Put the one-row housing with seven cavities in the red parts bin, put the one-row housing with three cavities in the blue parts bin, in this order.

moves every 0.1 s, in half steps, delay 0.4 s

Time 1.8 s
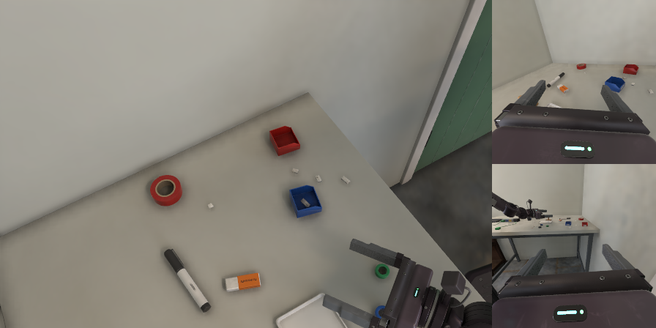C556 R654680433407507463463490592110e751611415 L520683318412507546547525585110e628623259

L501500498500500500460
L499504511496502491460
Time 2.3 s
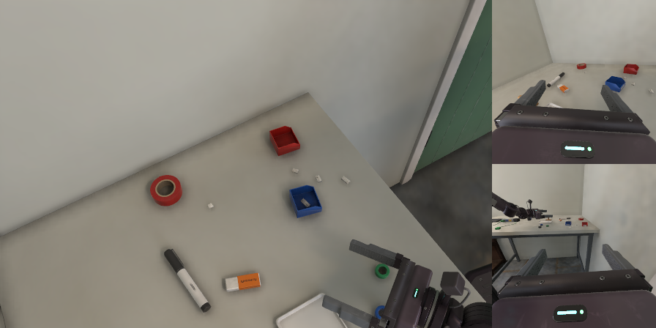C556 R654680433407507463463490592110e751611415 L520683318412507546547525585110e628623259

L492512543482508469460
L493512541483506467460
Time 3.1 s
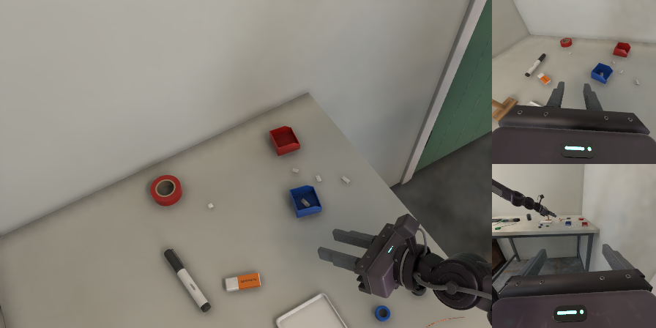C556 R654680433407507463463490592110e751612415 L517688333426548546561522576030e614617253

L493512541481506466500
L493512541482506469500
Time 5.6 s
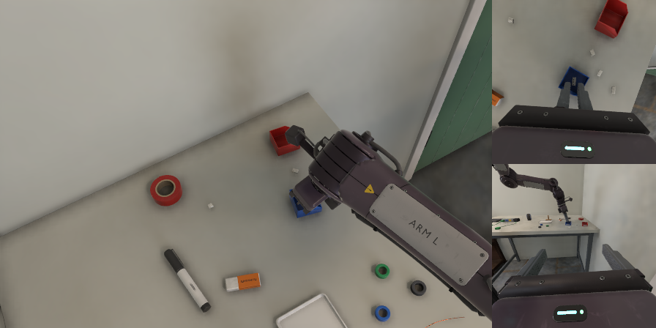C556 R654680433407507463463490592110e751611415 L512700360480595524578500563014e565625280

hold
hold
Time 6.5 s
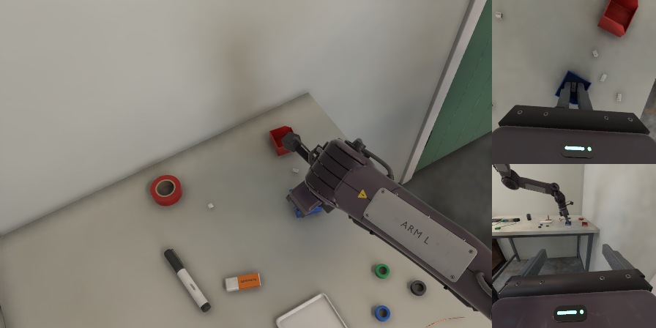C556 R654680433407507463463490592110e751611415 L511706362481595524578500563008e565628283

hold
hold
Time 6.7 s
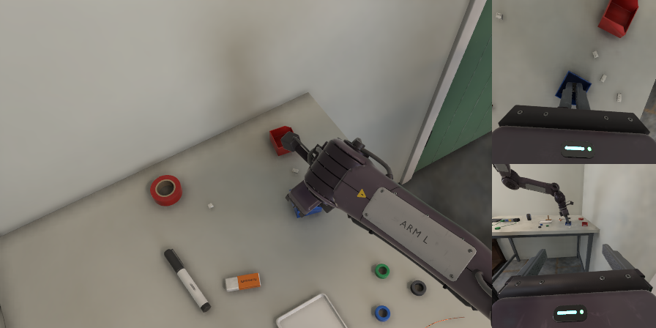C556 R654680433407507463463490592110e751611415 L511705362481595524578500563007e565628283

hold
L504482496
L509462491
L512442490
L513430497
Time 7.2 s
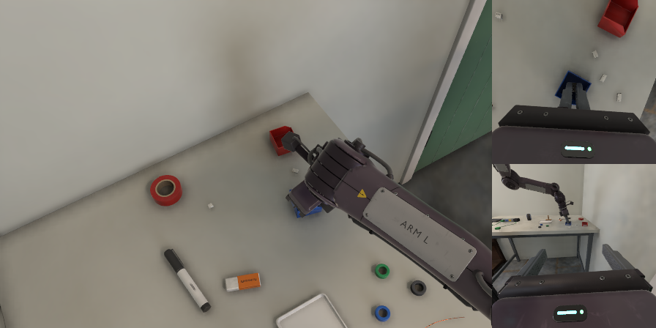C556 R654680433407507463463490592110e751611415 L511706362481595524578500563007e565628283

L504438533
L492458574e441476555
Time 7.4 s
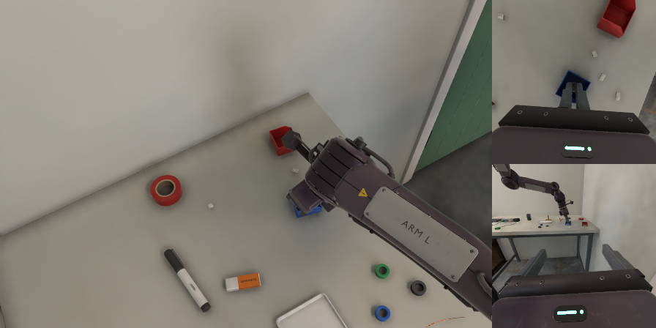C556 R654680433407507463463490592110e751611415 L511703362481595524578500563007e565627282

L482478594e431468575
L478492594500498500500
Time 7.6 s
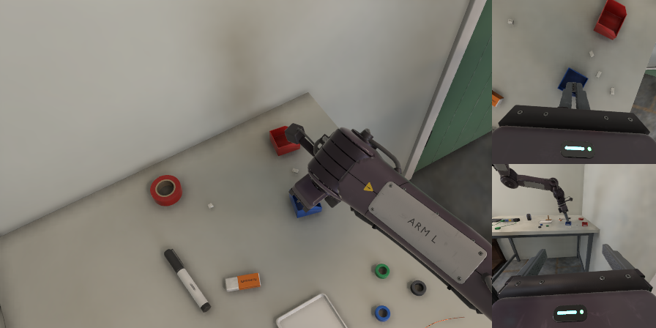C556 R654680433407507463463490592110e751611415 L513696361480595524578500563007e565626280

L478500589
L481506582
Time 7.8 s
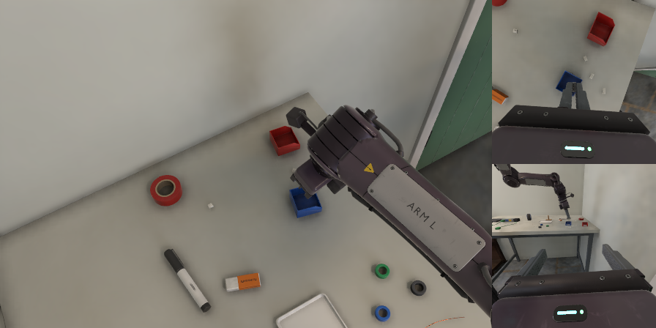C556 R654679432407507463463490592110e751611415 L513690366480595524578500563007e562624282

L485514566
L489520548
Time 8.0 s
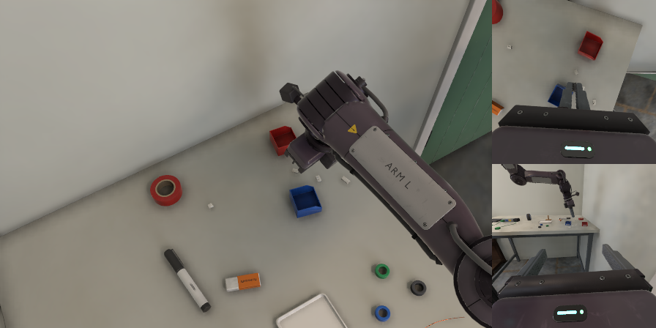C556 R654680433407507463463490592110e751611415 L510689377481595523577500563007e555621290

L495520529
L497516514
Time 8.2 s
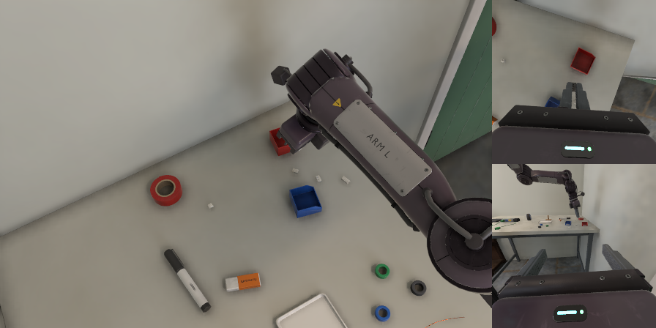C556 R654680433407507463463490592110e751611415 L507690387481595523577500564007e550620299

L500510504
hold
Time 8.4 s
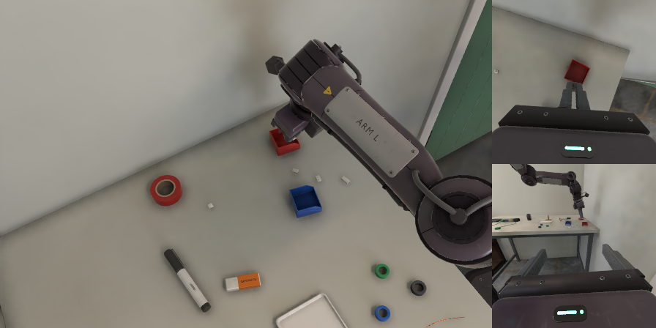C556 R654680433407507463463490592110e751611415 L505692394481595523577500564007e549621307

hold
L503498499
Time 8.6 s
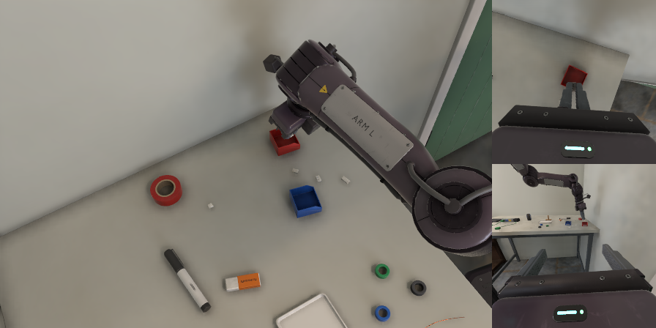C556 R654680433407507463463490592110e752611415 L505694396481595523577500564007e550623311

hold
hold
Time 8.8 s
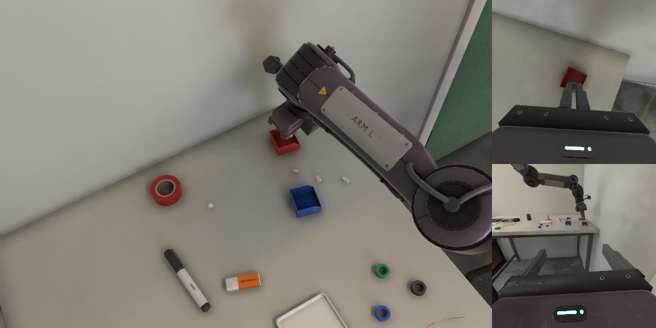C556 R654680433407507463463490592110e752611415 L504695397481595524577500564007e550623312

L499512502
L496526504
L494534508
L496536509
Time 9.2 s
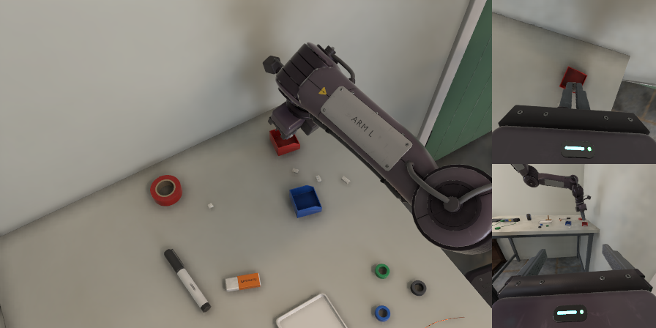C556 R654680433407507463463490592110e751611415 L504695397481595524577500564007e550623312

L496528507
L498518504502498501510
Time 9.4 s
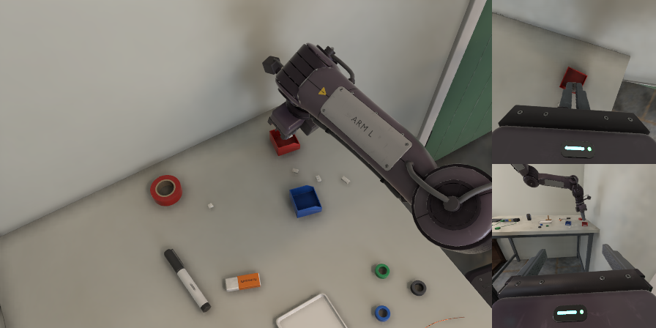C556 R654680433407507463463490592110e751611415 L504696397481595524577500564007e550624313

L500508500502498501506
hold
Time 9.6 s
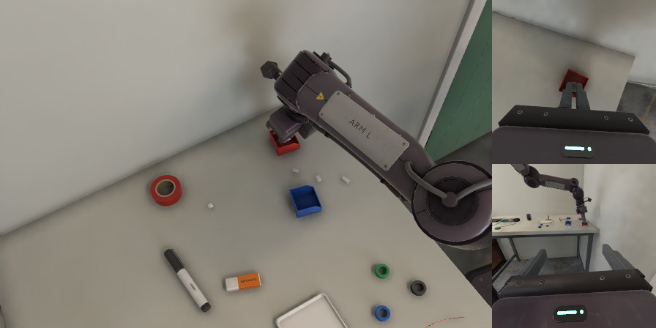C556 R654680433407507463463490592110e751611415 L503700398481595524577500564007e551625315

hold
hold
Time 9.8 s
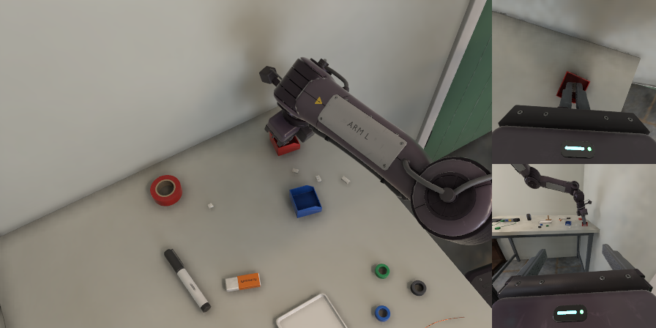C556 R654680433407507463463490592110e751611415 L502704399481595524577500564007e551626316

hold
hold
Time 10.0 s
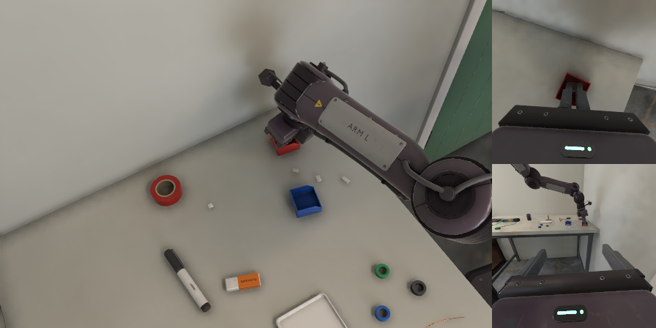C556 R654680433407507463463490592110e751611415 L502706400480595524577499564007e552626317

hold
L507480495e502504501
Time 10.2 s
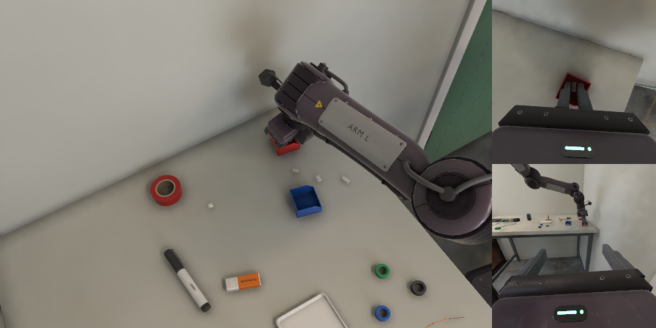C556 R654680433407507463463490592110e752611415 L502705399480595524577500564013e552626317

L510462489
L512450486500494500500
L509444482499486502509
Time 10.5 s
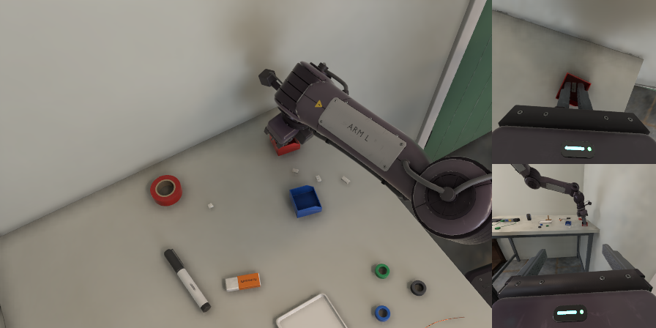C556 R654680433407507463463490592110e751611415 L502705399480595524577500564013e552626317

L499450475499476502500
L487460469500468500500
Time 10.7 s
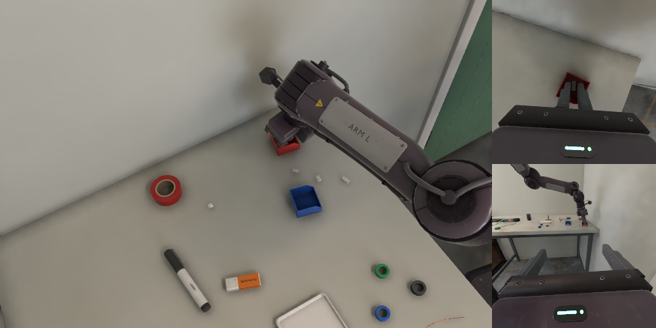C556 R654680433407507463463490592110e751611415 L503703399480595524577500564013e552626316

L473472464500464500500
L467482463499464502500
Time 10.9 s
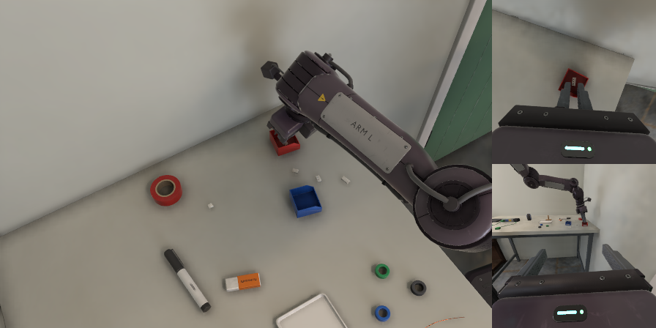C556 R654680433407507463463490592110e752611415 L504697397479595524574500567013e551625314

L463490461499464502500
L463492461501462503500
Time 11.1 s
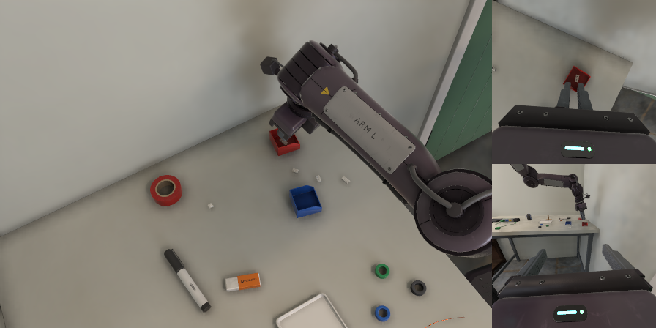C556 R654680433407507463463490592110e752611415 L503692394476595521567500574013e550624311

L462494463501462503500e501504507
L460496464499464502500e503506513
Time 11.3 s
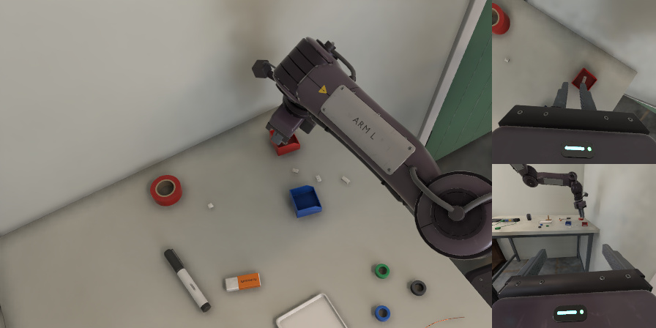C556 R654680433407507463463490592110e751611415 L499690391473595518556500583022e550623310

L460498464499464502500
L462498463500464504500
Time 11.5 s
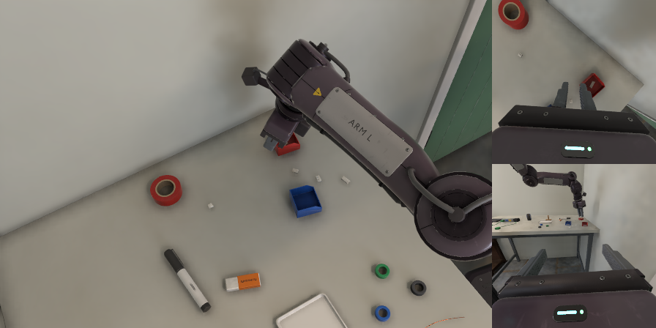C556 R654680433407507463463490592110e751611415 L495689387471595514544501590022e550622310

L462498463500464504500
L461498462501462503500
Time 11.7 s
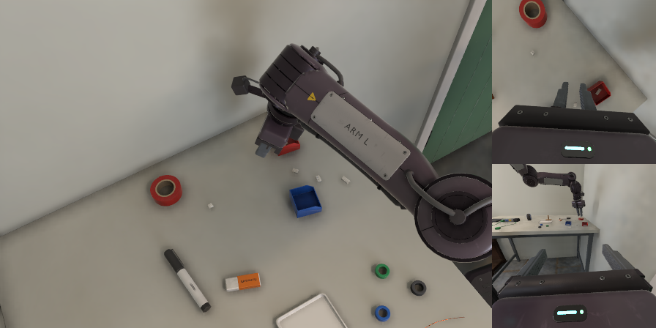C556 R654680433407507463463490592110e752611415 L490689383468594509530501595022e550623310

L460502464499462502500
L462506465499464502500
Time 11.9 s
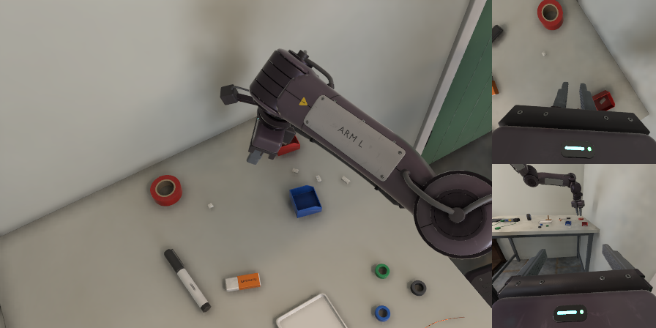C556 R654680433407507463463490592110e751611415 L486689379467594505517501599022e550623311

L462510468501464503500
L464514469500464504500
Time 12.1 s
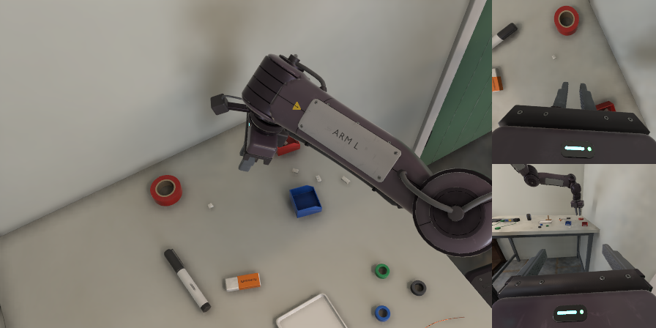C556 R654680433407507463463490592110e751611415 L481689375465594500503501600022e549622312

L470522471500466504500
L476526477501470503500
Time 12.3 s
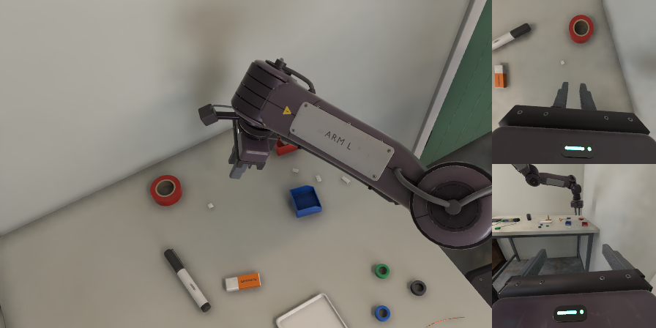C556 R654680433407507463463490592110e751611415 L476690371465594495488501599022e549622314

L481524484499474502500
L488520487499480502500
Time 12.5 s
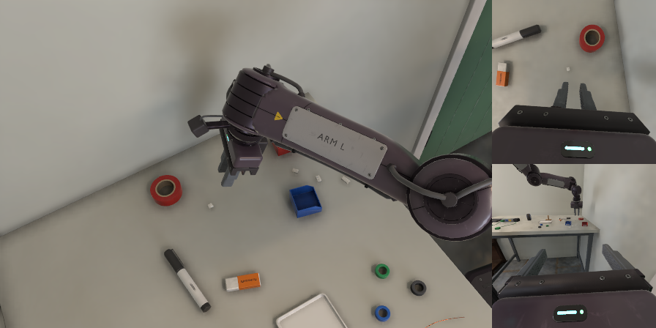C556 R654680433407507463463490592110e751611415 L472691368466593490474501597022e548621316

L495514493501486503500
L498508495501492503500
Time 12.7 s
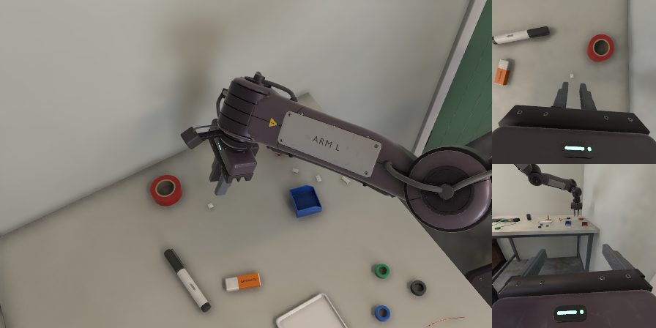C556 R654680433407507463463490592110e751611415 L468694365466593486462500593022e548621319

L501504498500496500500
L503502499500498500500
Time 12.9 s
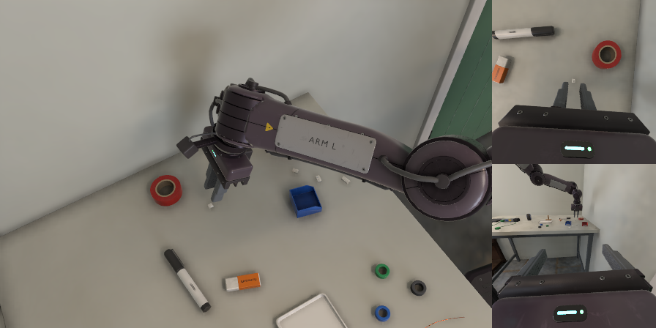C556 R654680433407507463463490592110e751611415 L466697363468593482454501589022e548621322

hold
hold
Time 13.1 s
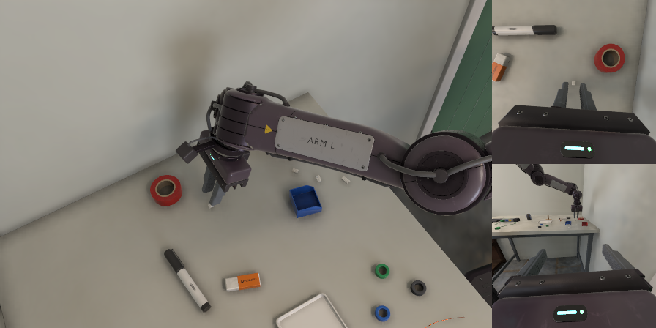C556 R654680433407507463463490592110e751611415 L465699363468593481450500586022e548621324

L504496497
hold
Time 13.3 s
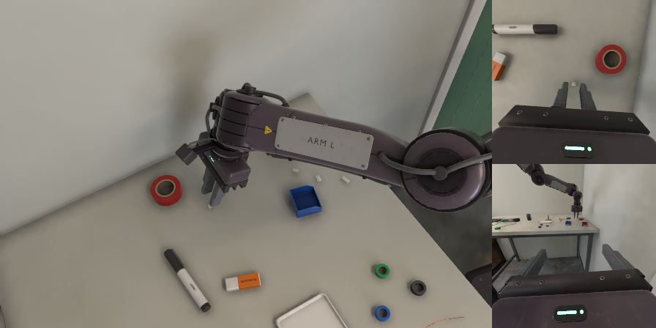C556 R654680433407507463463490592110e752611415 L465700363468593481449500586022e548621325

hold
hold
hold
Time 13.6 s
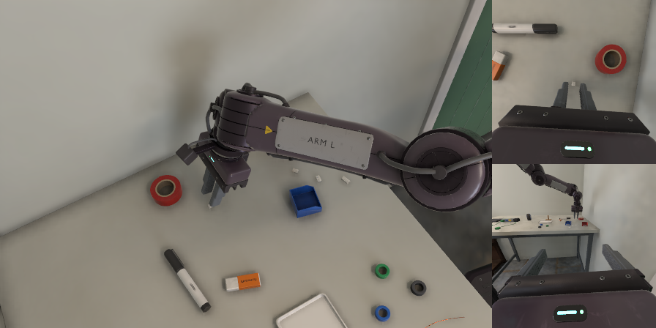C556 R654680433407507463463490592110e752611415 L465700363468593481448500586022e548621325

L505496498
hold
